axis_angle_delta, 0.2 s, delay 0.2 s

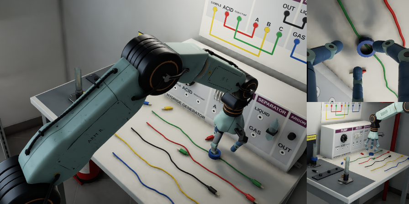R 579 4 910, 1 -1 -100, -68 74 -2, 56, tips 0 -36 147, 31 18 147, -31 18 147. Base. Camera -63 -459 1641, 47 64 -61, 84 -53 8

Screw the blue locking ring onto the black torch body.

position: -0.9 0.7 -0.1; rotation: 0.28 0.96 -0.06 0.2; gripper: 5.6; thumb: 0.0 0.0 0.0; index: 0.0 0.0 0.0; middle: -0.1 0.0 0.0
